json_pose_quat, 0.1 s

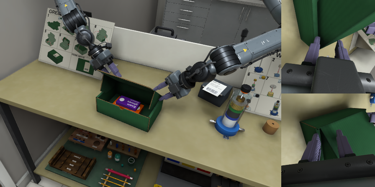R 328 -197 105, 14 67 -73, 4 73 68, 37. L 375 15 107, -15 -67 -73, -27 -68 68, 37. Base. Camera 1032 44 599, -78 -13 -61, -23 97 8
{"right": {"position": [0.328, -0.197, 0.105], "rotation": [0.059, 0.043, 0.929, 0.363], "gripper": 0.037}, "left": {"position": [0.375, 0.015, 0.107], "rotation": [0.368, 0.916, -0.156, -0.019], "gripper": 0.037}, "base": [0.000, 0.000, 0.000]}

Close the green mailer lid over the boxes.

{"right": {"position": [0.330, -0.193, 0.099], "rotation": [0.060, 0.048, 0.929, 0.363], "gripper": 0.038}, "left": {"position": [0.376, 0.014, 0.098], "rotation": [0.366, 0.918, -0.149, -0.021], "gripper": 0.038}}
